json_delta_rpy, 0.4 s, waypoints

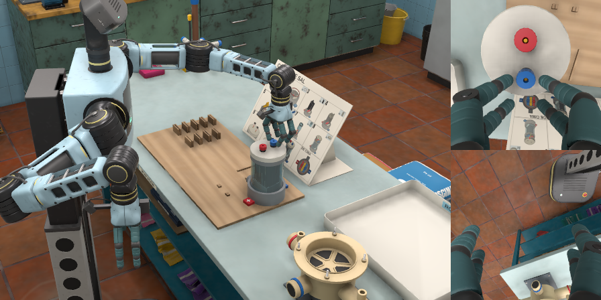R 132 -491 318, 0 0 -100, 0 100 0, 112, tips 19 -66 131, 19 66 131, -19 66 131, -19 -66 131. L 591 95 227, 0 -1 -100, -51 86 0, 31, tips 18 24 131, 19 -24 131, -19 -23 131, -19 23 131. Base. Camera 248 -1570 1248, 8 84 -53, 100 -10 0

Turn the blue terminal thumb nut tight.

{"right": {"position": {"x": 0.2, "y": 0.3, "z": 0.1}, "thumb": {"thumb_x": 0.0, "thumb_y": 0.1, "thumb_z": 0.0}, "index": {"index_x": 0.0, "index_y": -0.1, "index_z": 0.0}, "middle": {"middle_x": 0.0, "middle_y": -0.1, "middle_z": 0.0}, "ring": {"ring_x": 0.0, "ring_y": 0.1, "ring_z": 0.0}}, "left": {"rotation": {"roll": 0.0, "pitch": 0.1, "yaw": 2.5}, "grip": 0.26, "thumb": {"thumb_x": 0.0, "thumb_y": -3.0, "thumb_z": 0.0}, "index": {"index_x": 0.0, "index_y": 3.0, "index_z": 0.0}, "middle": {"middle_x": 0.0, "middle_y": 2.8, "middle_z": 0.0}, "ring": {"ring_x": 0.0, "ring_y": -2.8, "ring_z": 0.0}}, "base": {"forward": -0.1, "left": -0.2, "turn_left": 0.0}}
